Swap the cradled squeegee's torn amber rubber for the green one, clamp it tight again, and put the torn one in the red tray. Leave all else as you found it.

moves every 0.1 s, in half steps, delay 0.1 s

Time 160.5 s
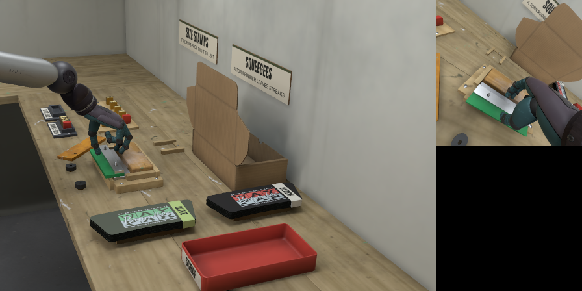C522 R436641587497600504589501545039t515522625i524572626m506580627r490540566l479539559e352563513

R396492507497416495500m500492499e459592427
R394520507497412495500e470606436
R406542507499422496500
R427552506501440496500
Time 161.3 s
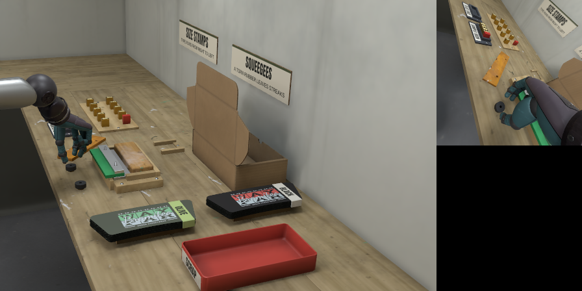C522 R412648588500600501542500591035t515522625i524572626m506572626r490540566l479539559e344587498

hold
hold
R498500502
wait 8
R498506502
R498514502
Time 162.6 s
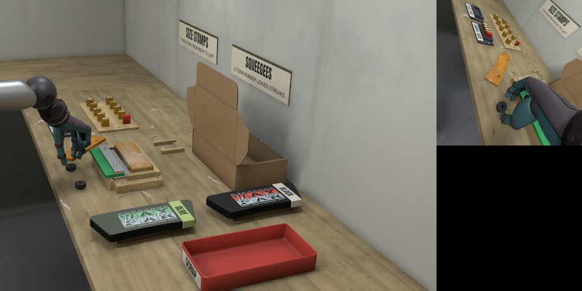C522 R412649589500600501541500591035t515522625i524572626m506572626r490540566l479539559e344588497

R498524502
R498530502
R498528502498500500500
R498520502e506512501
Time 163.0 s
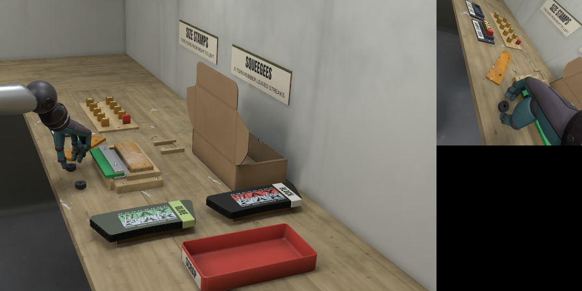C522 R412653589500600501541500591035t515522625i524572626m506572626r490540566l479539559e344589497

hold
hold
hold
hold
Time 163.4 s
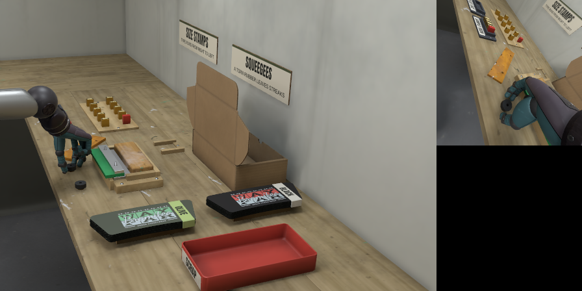C522 R412655589500600500541500591035t515522625i524572626m506572626r490540566l479539559e345591497

Rt500505500i500494500m500494500
hold
Rt500505500i500494500m500494500
Rt500505500i500494500m500494500
Rt500505500i500494500m500494500
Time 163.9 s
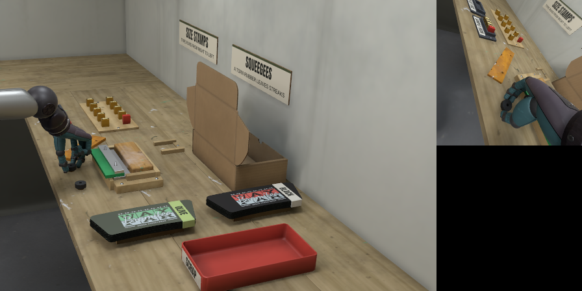C522 R412655589500600500541500591025t515527625i524566626m506566626r490540566l479539559e345591497

Rt500500499i499499500m500494500
Rt500506498i499497499m500498498
Rt501513496i499495498m500497497r500500497l500501498
R498500502t501515496i499494498m500496497l501500497
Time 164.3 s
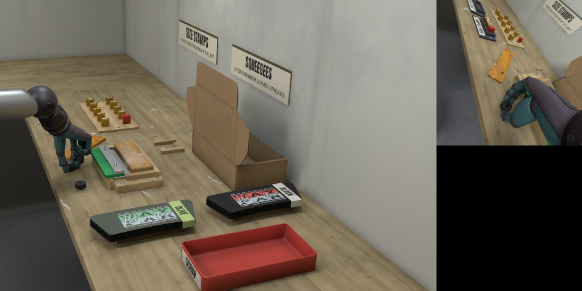C522 R412655589500600500541500591021t515526624i524564626m506562626r490540566l479539559e345591497

Rt501511497r500500497l501500497
R498496502r500500497l501500498
R498488500r500500497l500500498
R498474500t501511497r500500497l500500498
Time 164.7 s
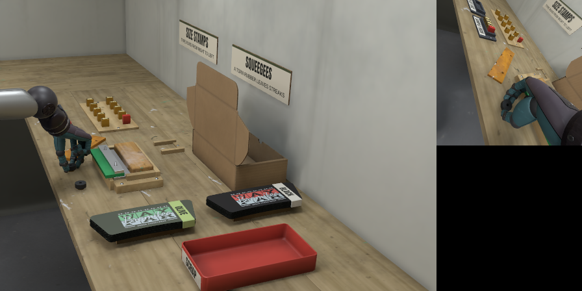C522 R411655589500600500541500591020t515528624i524564626m506563625r490540562l479539556e345591497

R500458500r500500497l500500498
R503440503500492500500i499493498l500501498
R511426507500480500500t501512497r500501498l500501498e516496510
R525422516500456500500m500495498e546518523
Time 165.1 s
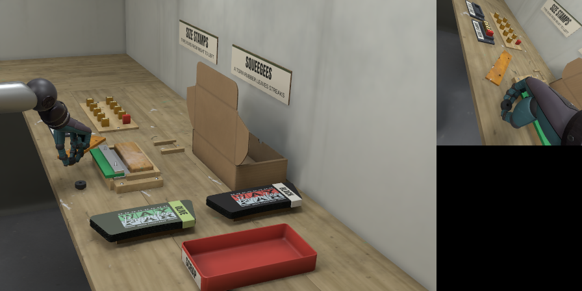C522 R412650589500600500540500592020t515528624i524564626m506563625r490540559l479539553e344588498

R540426523500428500500r500501499l500501499e584536546
R555442531500402500500t501513497m500494498r499501499l500501499e618544576
R564460535500384500500t501514497i499492498e638540607
R569480540502374500500r500501499l500501499e645534638
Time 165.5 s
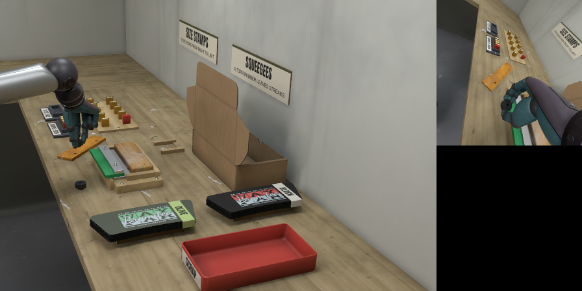C522 R418638592500600499506501600020t515529624i524564626m506563625r490541557l478541552e356592504

R569490540502370500500t501514496r500501499e639520663
R563498539500380502500r500502499e617504670
R552504532500396502500e587478659
R537508525498424500500e559464628
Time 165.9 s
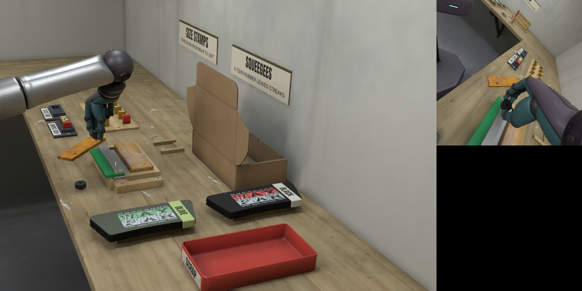C522 R430635598500600500439500579019t515529624i524564626m507563625r490542556l478542551e378596528

R524510514498452500500e530464585
R513510505498476498500e516478547
R506510501e507488522
R500506500500496498500e504492509
